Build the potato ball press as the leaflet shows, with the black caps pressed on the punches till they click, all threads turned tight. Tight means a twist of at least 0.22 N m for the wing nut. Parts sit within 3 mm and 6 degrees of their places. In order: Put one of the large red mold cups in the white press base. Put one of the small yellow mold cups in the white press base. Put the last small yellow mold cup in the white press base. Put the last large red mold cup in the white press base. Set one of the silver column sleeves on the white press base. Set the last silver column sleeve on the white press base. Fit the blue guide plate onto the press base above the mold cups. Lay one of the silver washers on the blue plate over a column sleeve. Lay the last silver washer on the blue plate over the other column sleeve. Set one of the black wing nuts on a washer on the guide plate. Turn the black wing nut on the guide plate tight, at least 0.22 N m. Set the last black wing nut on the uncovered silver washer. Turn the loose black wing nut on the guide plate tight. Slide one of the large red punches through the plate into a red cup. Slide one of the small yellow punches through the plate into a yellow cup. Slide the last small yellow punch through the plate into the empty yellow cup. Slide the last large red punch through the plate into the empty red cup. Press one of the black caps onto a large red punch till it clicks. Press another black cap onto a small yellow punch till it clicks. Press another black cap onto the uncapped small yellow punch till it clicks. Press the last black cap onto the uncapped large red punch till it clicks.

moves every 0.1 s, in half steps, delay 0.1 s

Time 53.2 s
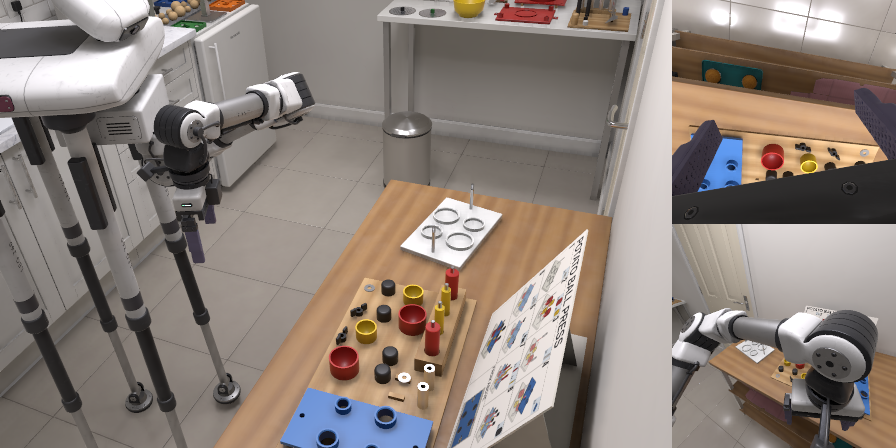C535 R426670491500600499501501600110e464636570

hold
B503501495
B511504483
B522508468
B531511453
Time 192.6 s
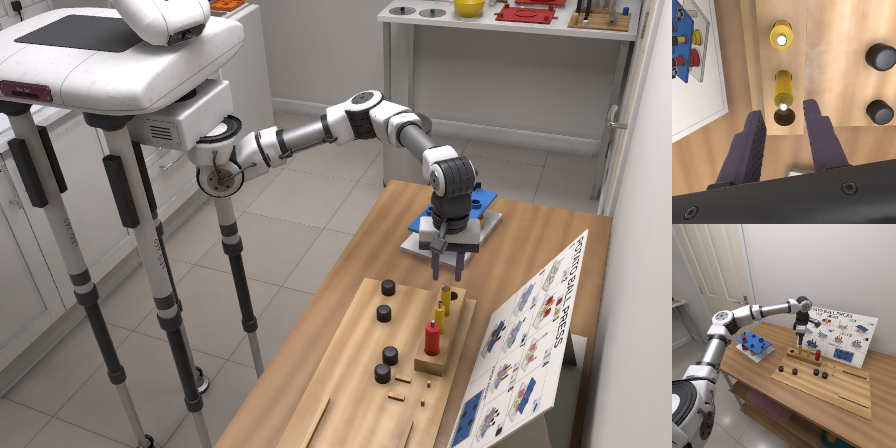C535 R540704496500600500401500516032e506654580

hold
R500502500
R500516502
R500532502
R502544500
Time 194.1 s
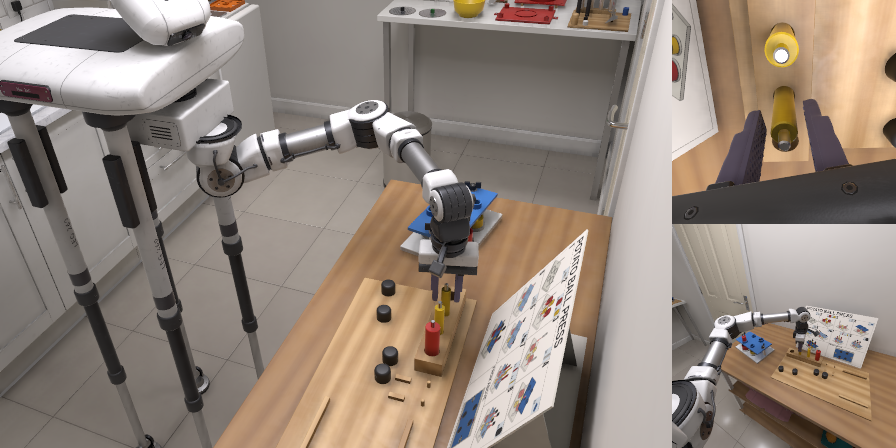C535 R541718496500600500401500516032e508660581

hold
hold
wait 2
R500490500
R500472500
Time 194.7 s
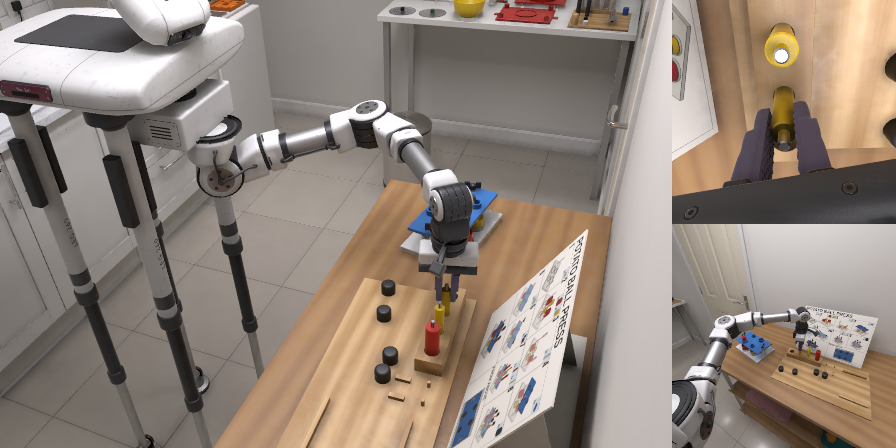C535 R541718496500600500401500516017e508660581

R500446500
R502418502
R505406515500498500500
R514412540500496500500
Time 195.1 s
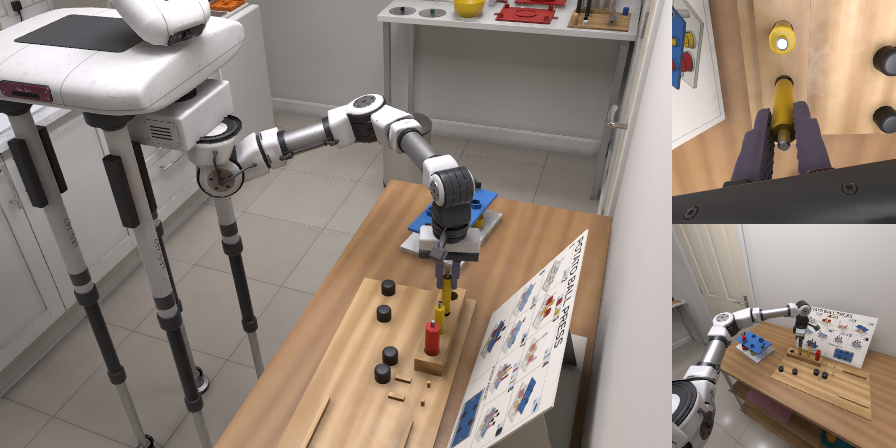C535 R541704497500600500401500516017e506653581

R524430564500492500500
R528450581500490500500
R532468592502488500500
R534478595502488500500
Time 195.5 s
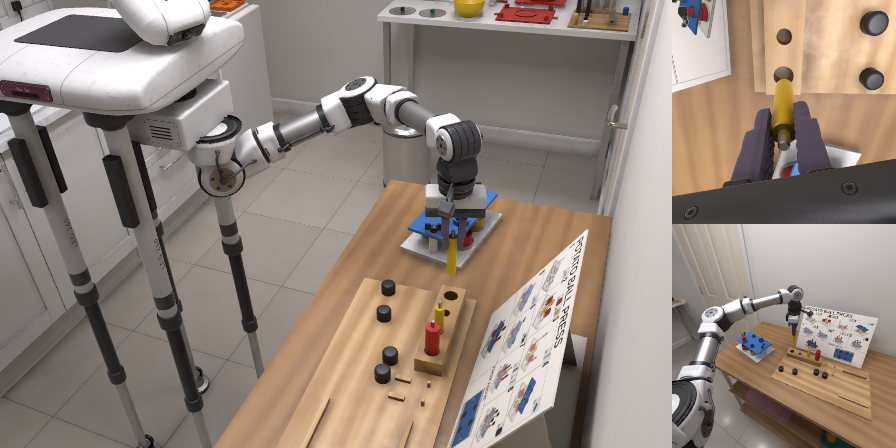C535 R546690511501600500401501510017e502647592

R535488597500488500500
R535494599500488500500
R535498599500488500500
R535500597500488500500
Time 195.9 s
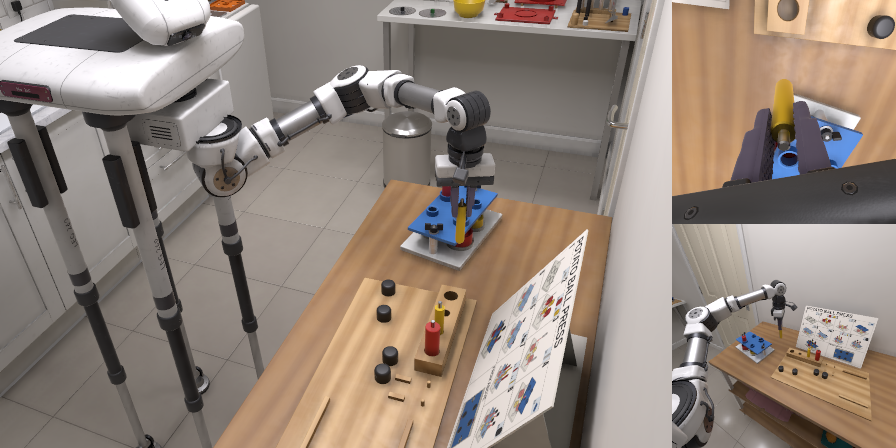C535 R554688533500600500400500501017e498647604

R535502599502488500500
R535502599502488500500
R535502599500488500500
R535502599500490500500
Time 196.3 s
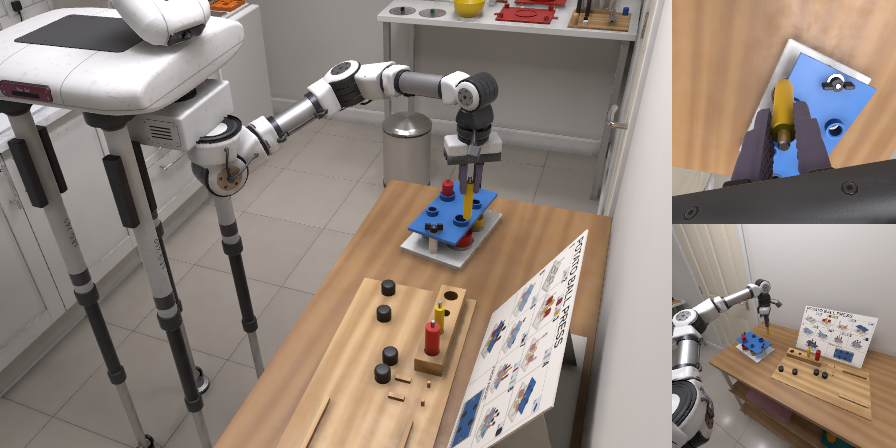C535 R561688554500600500400500492017e494649614

R535506597500490500500
R536512595500488500500
R529520579502490500500
R518526551502494500500
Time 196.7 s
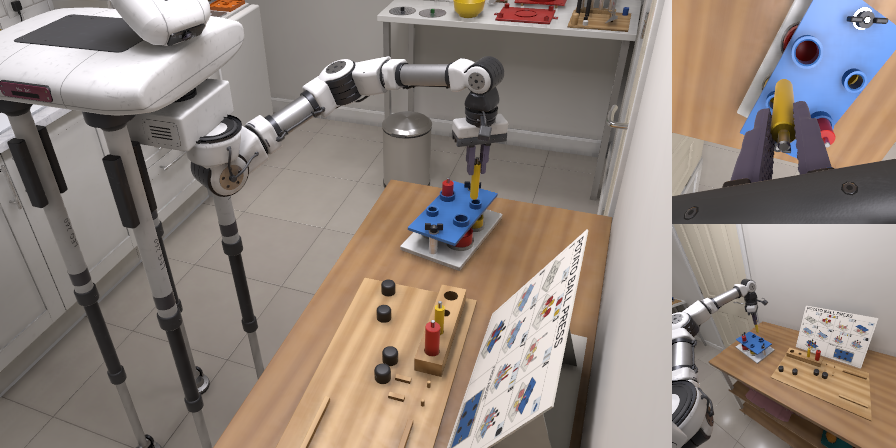C535 R569690575500600500401500484017e492651619

R509522524
R504510509
hold
hold
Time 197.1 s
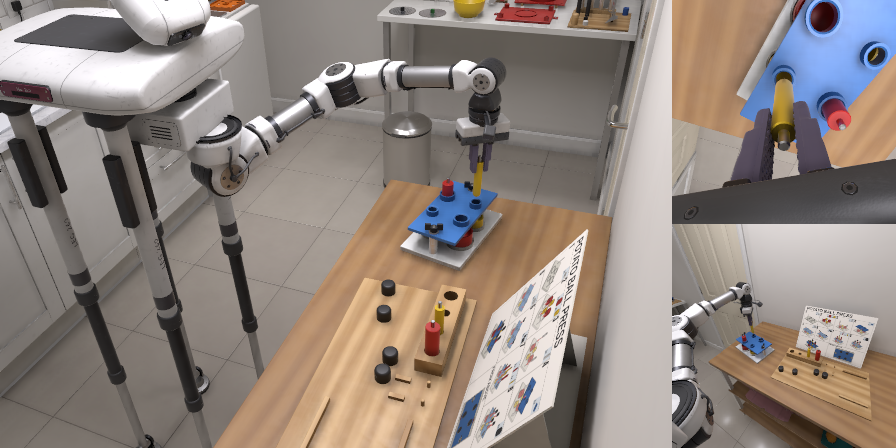C535 R571693580500600500402500482017e492653620

hold
hold
R498514500
R498528500498498498500
R498538500
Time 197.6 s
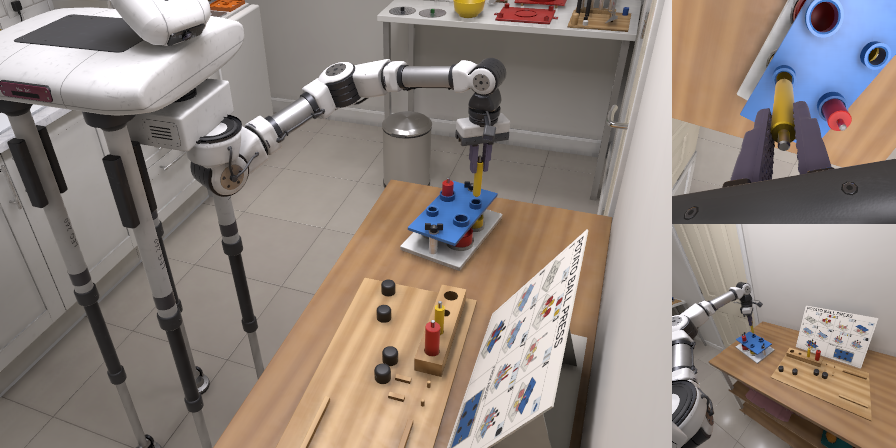C535 R570695580500600501402500482017e491654621

R500542500
R500554500
R500564500
R500558500
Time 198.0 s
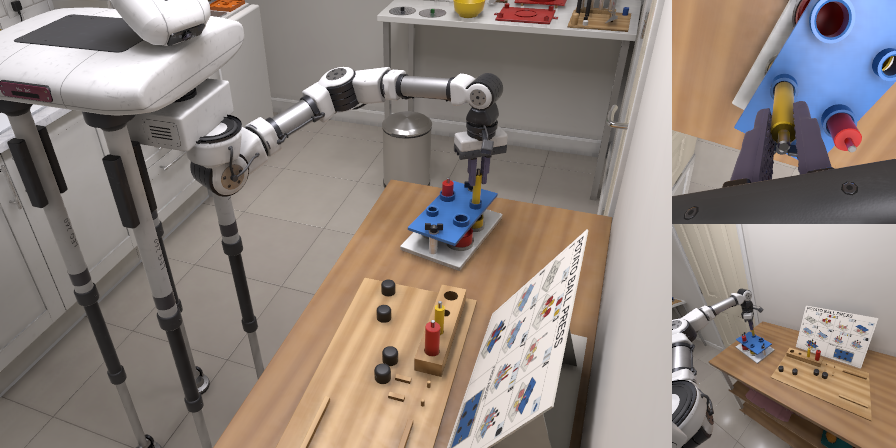C535 R570706580501600500402501481017e491659624

R500546500500502500513
R500524500
R500508500
hold
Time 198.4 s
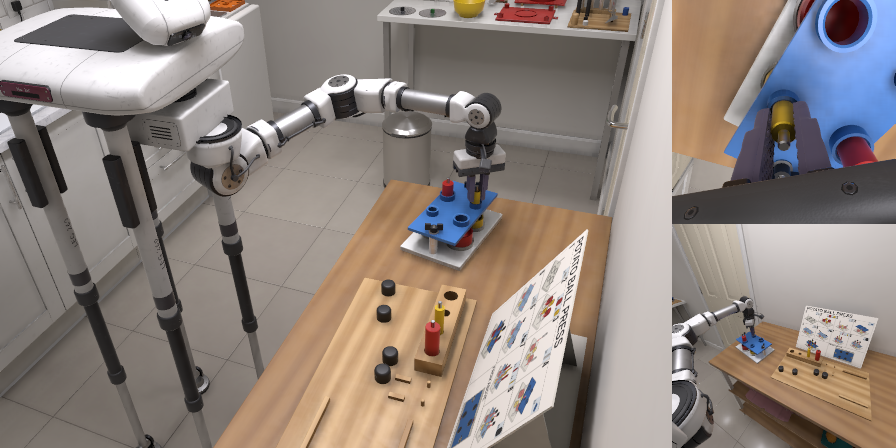C535 R570714580501600500402501482017e491662625

hold
hold
R500496500
R500478500
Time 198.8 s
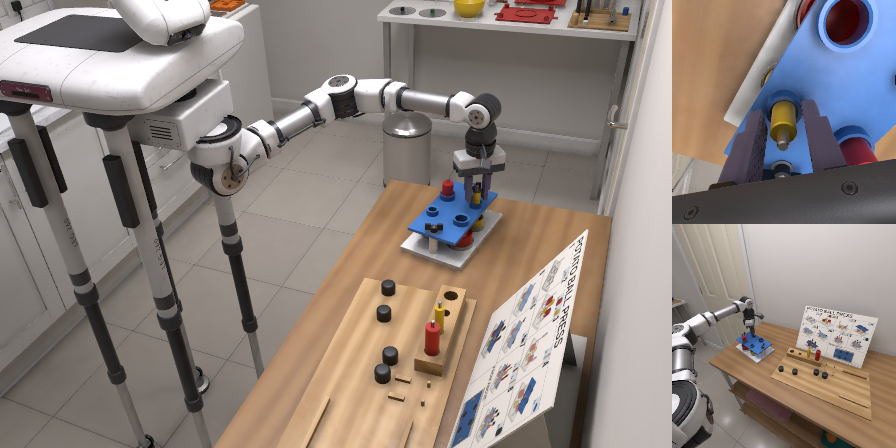C535 R570714580501600500402501482030e491662625

R498454498
R496426491
R492406478
R483412452
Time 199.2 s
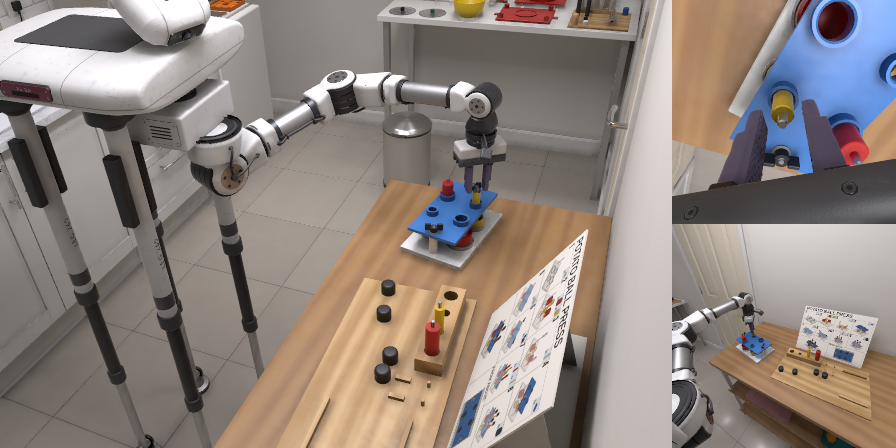C535 R570702579501600500402501482030e491655622

R472434425500500500503
R466462405
R464482397
R462498394
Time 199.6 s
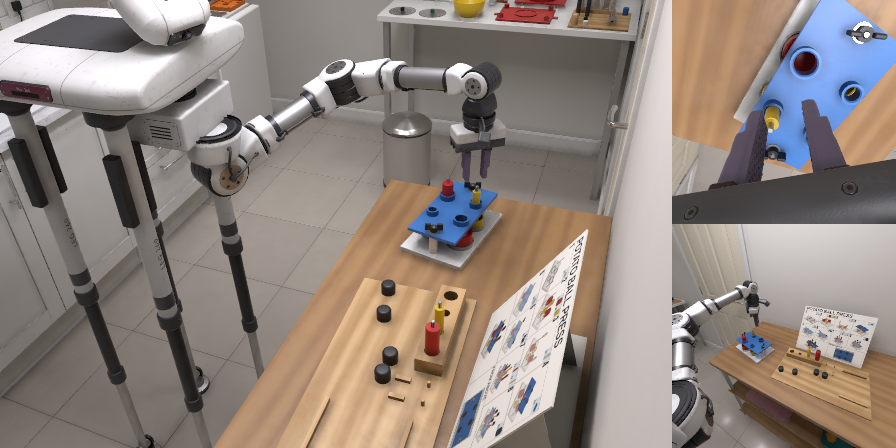C535 R564689562501600500402501482030e493649615

R462506394
R462514394
R462518394
R462522394
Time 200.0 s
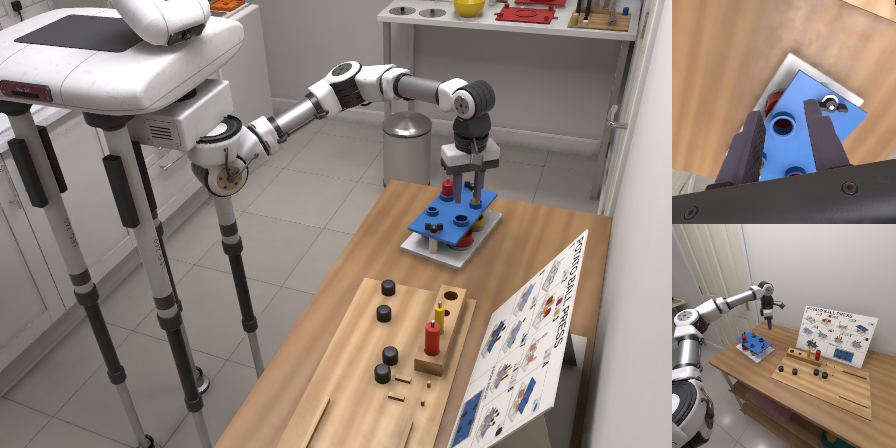C535 R555691539501600500402501482033e498648606

R462524396
R464524397
R464524397
R462524394
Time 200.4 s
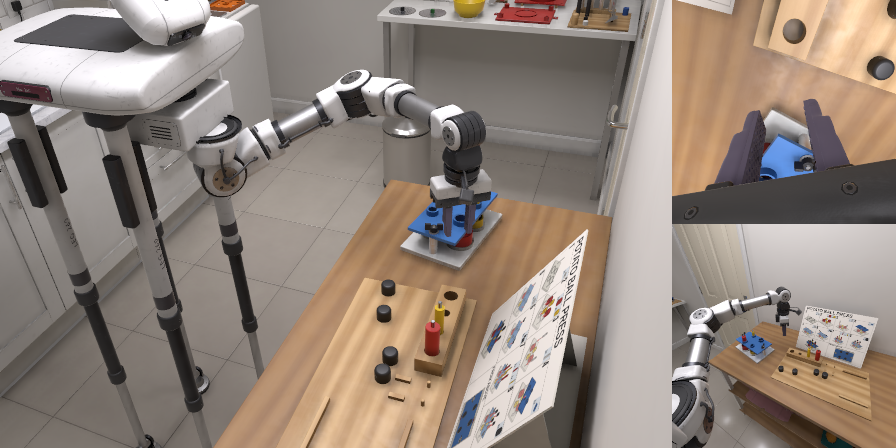C535 R547696516501600500402501482033e503650592

R462522396
R464524397
R465524401
R471522421
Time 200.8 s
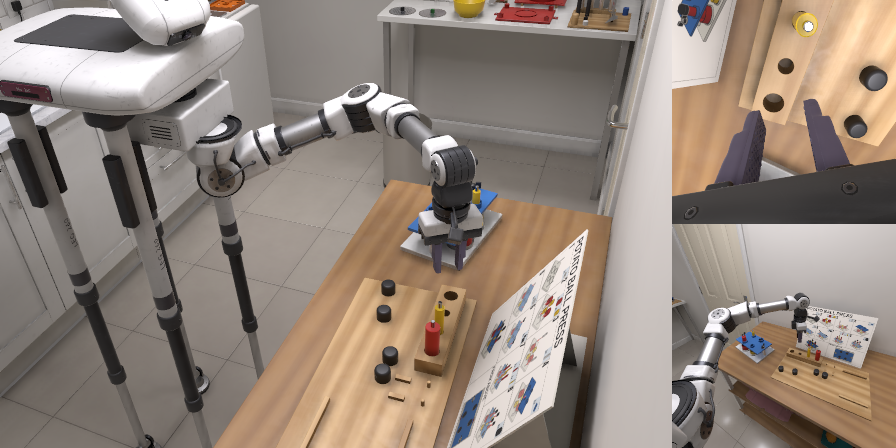C535 R539701493501600500402501482033e506651575

R480516447
R491508474
R498502491500500500500
hold
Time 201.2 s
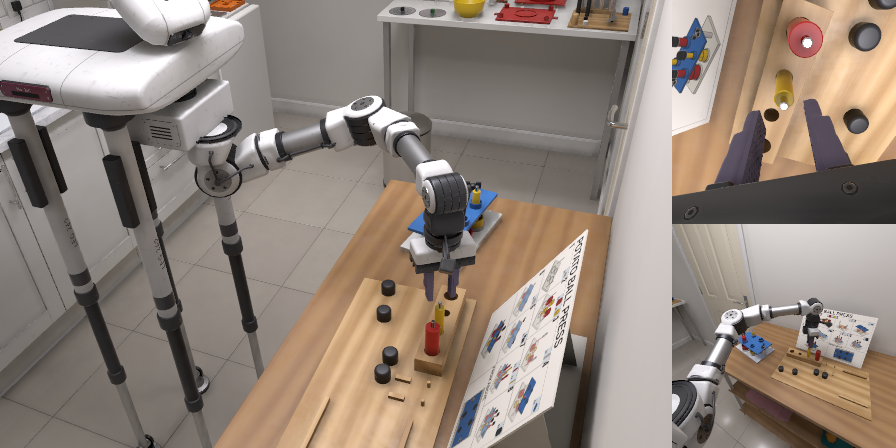C535 R536704483501600500402501482033e506653569

hold
R500514502
R500530502
R500544500
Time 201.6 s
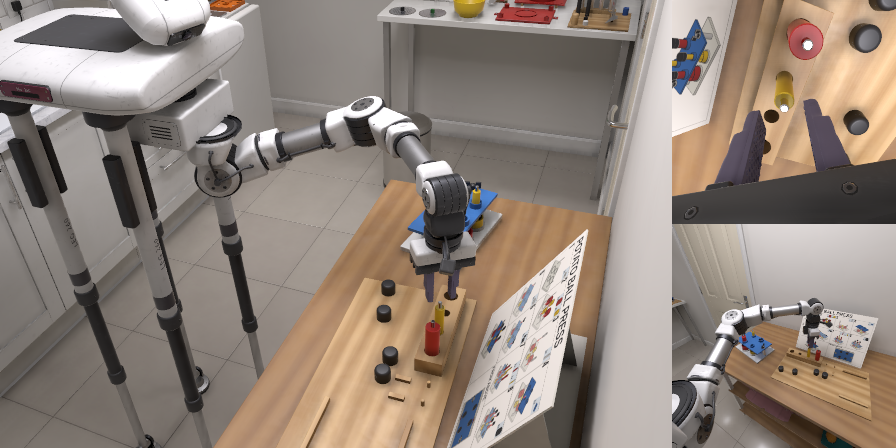C535 R535706483501600500402501482033e507654570

R500550500
R500546500
R500534500
R500518500
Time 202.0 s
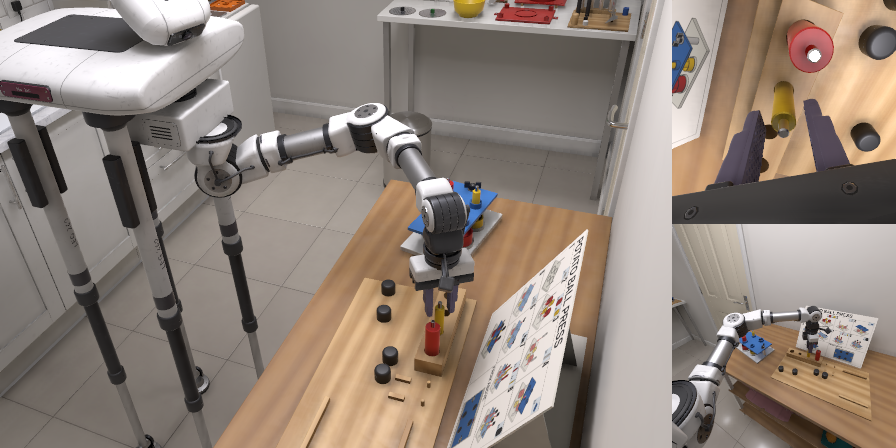C535 R536716483501600500402501482033e508658570

hold
hold
R500500500500500502475
hold
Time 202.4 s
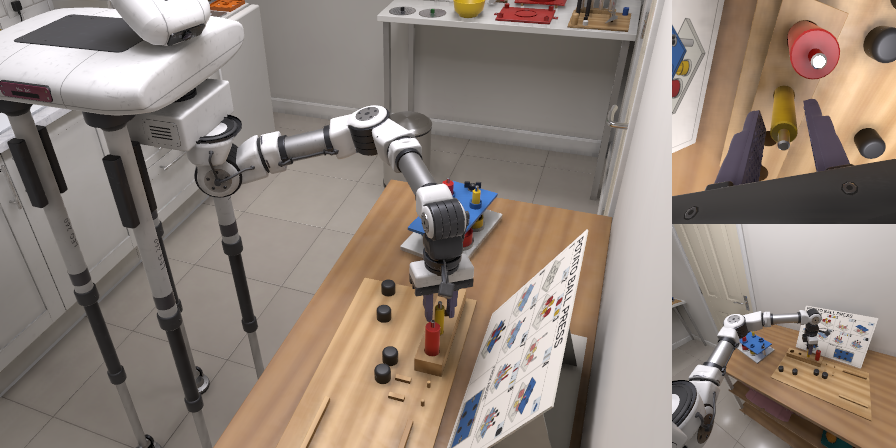C535 R536718483500600500402500482033e508659570

hold
hold
hold
hold
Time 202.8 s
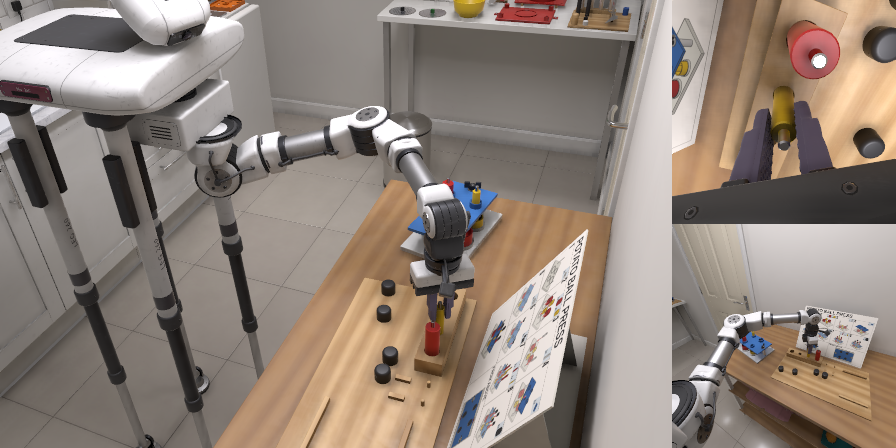C535 R536718483500600500402500482017e508659570

R500496500
R500480500
R500460500
R500434502
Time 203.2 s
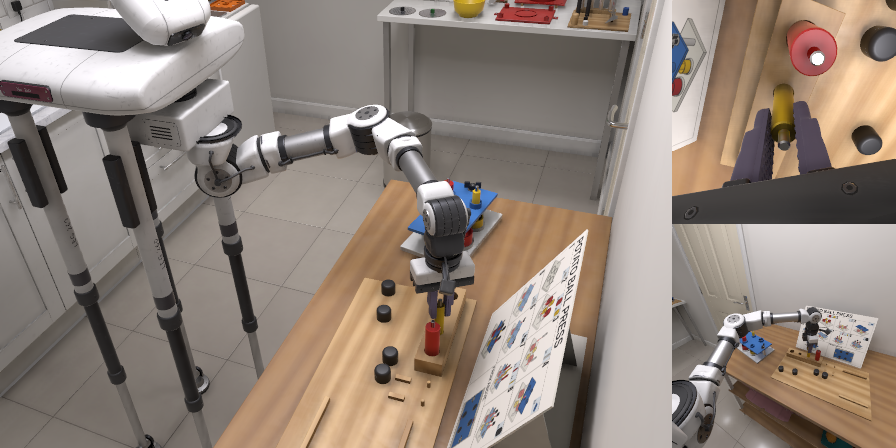C535 R536713483500600500402500482017e507657570

R500416508
R503416535
R505432564
R509454588
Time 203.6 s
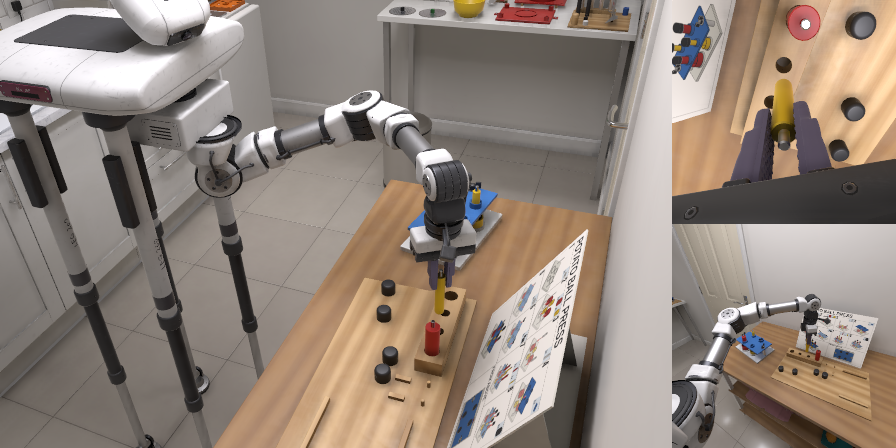C535 R536697491500600500402500482017e505649576

R509470598
R507482604
R507486604
R509490604
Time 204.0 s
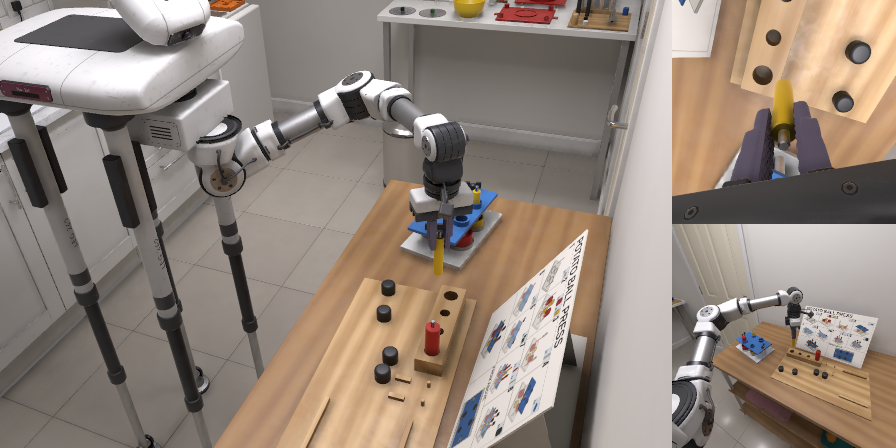C535 R538692513500600500402500482017e501646595

R509494604
R509494604
R509494606
R507494606
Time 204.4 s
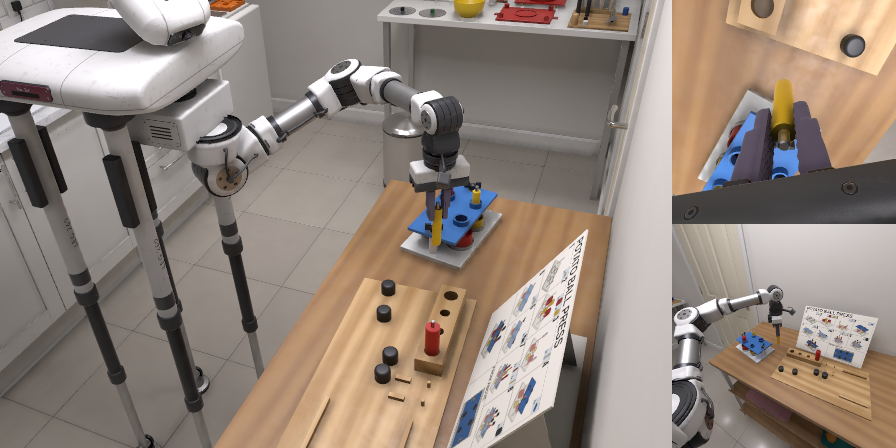C535 R540690535500600500402500482017e494647612

R507496604
R509496604
R509496604
R507502604
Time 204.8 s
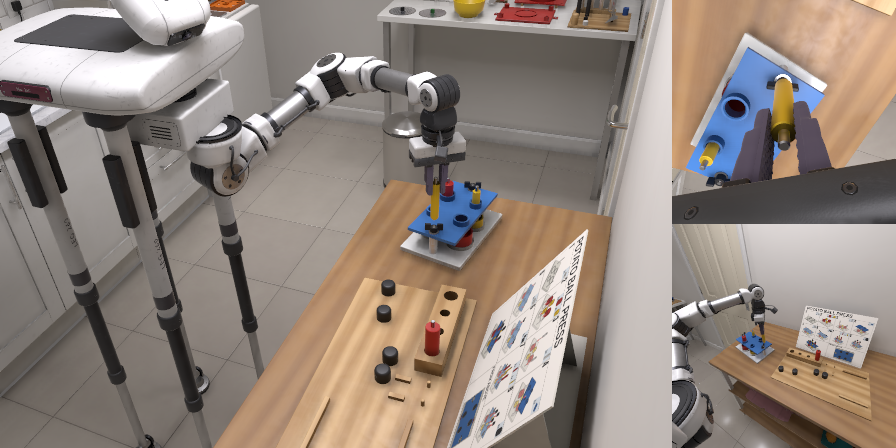C535 R542689558500600500402500482017e485648627

R509508596
R506516571
R504522542
R503516517
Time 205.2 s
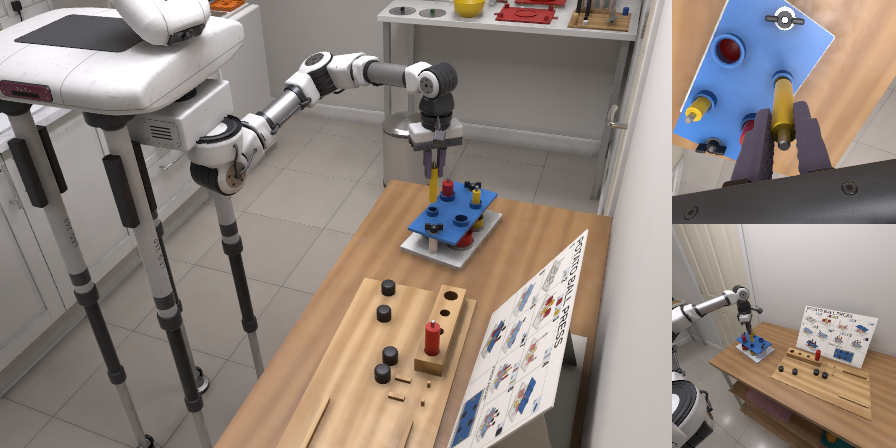C535 R543692574500600500402500482017e478651635

R501506504
hold
hold
R500514498
R500528498
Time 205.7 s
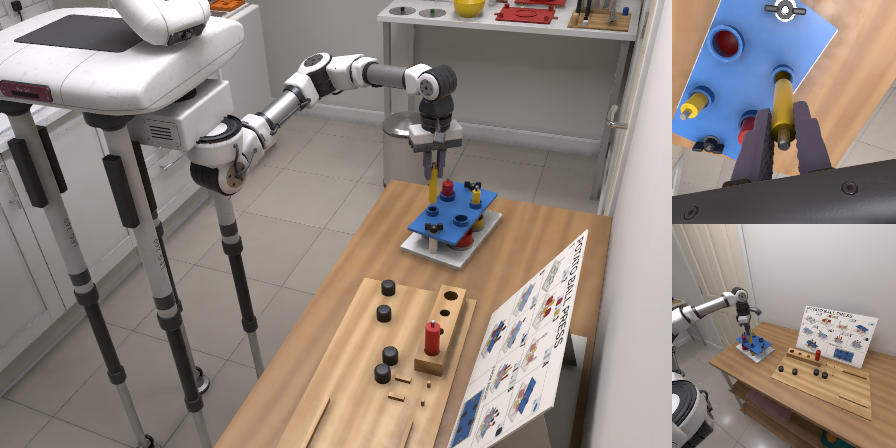C535 R543693574500600500402500482017e478652635

R500538498
R500542500
R500554500
R500564500
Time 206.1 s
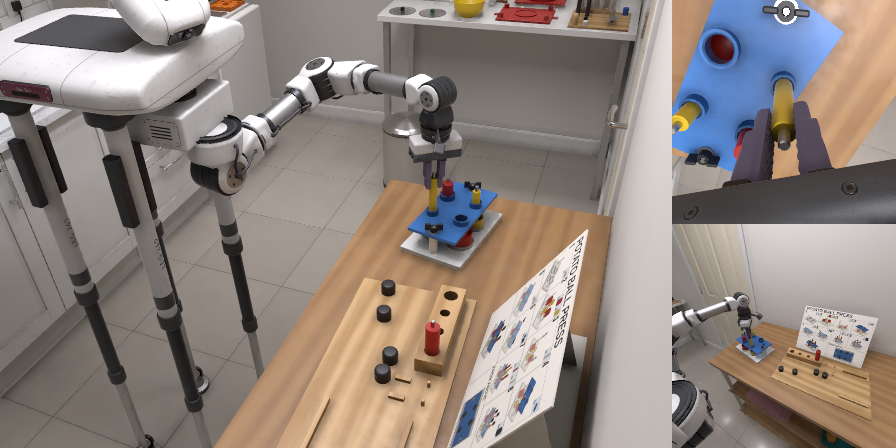C535 R543702574500600500402500482017e479657637

R500560500
R500546500500500500512
R500524500
hold
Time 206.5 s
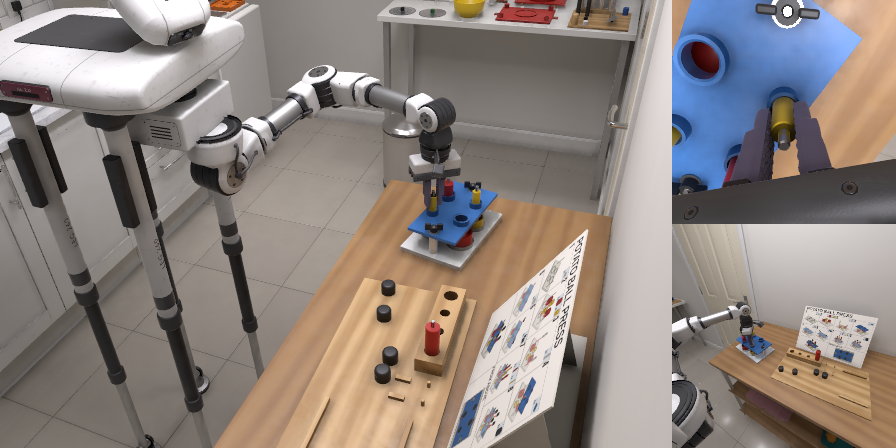C535 R544714574500600500402500482017e479661638

hold
R500496500
R500482500
R500460500
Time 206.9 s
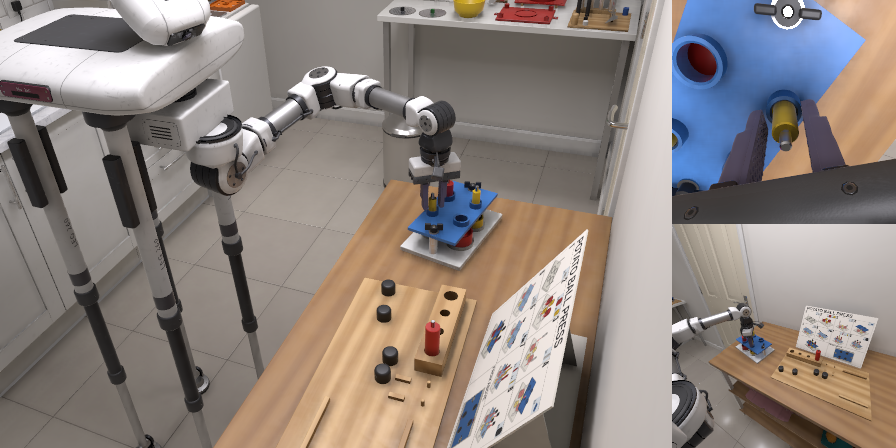C535 R544713574500600500402500482029e479661638

R499432494
R499412484
R494414458
R491430433500500500512
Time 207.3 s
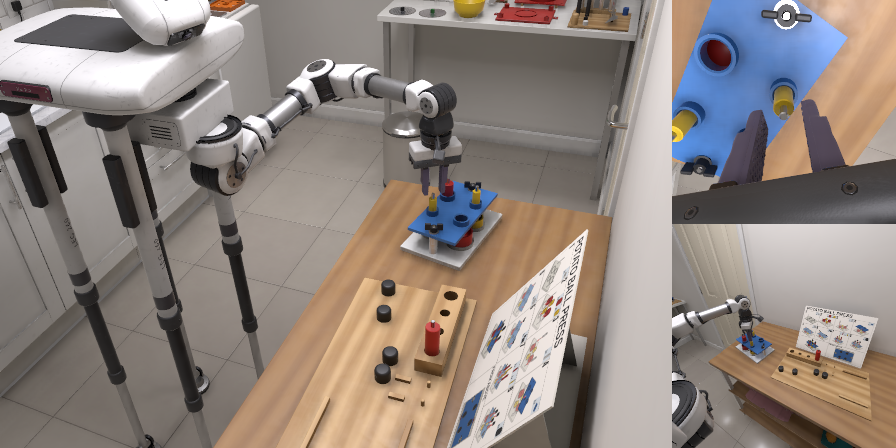C535 R543698572500600500402500482029e480652634

R489456412
R489476402
R488492398
R487500395
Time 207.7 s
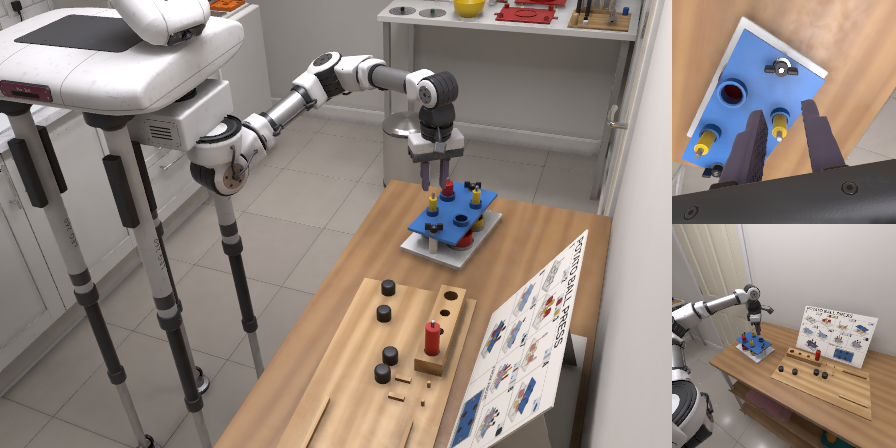C535 R541689552500600500402500482038e488647622

R487508395
R488512398
R488518398
R488520398
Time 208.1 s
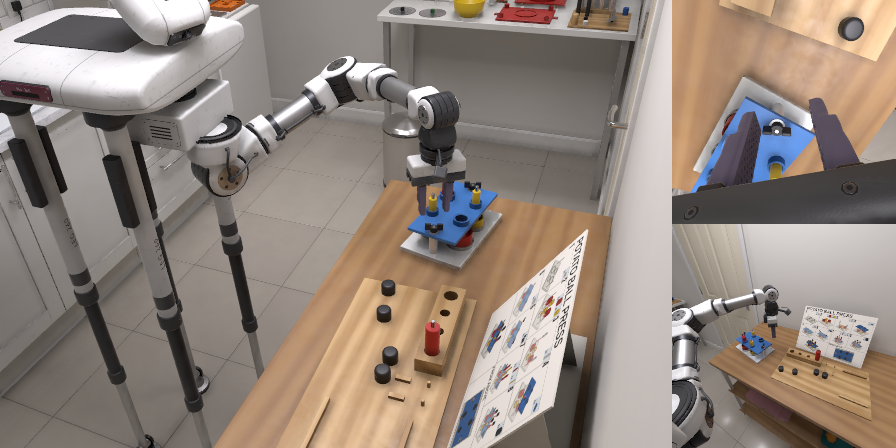C535 R538691530500600500402500482041e497646607

R488522398
R488522398
R486522397
R486522397
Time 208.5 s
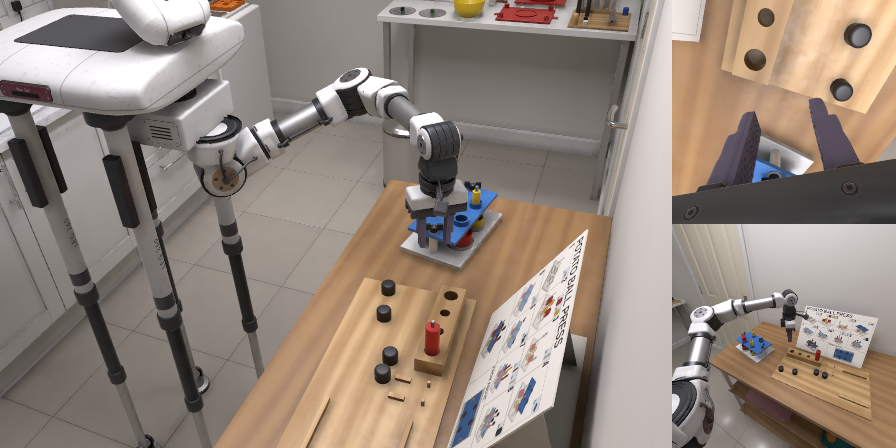C535 R535696507500600500402500482041e503648589

R488522400
R488520400
R488522400
R487522402
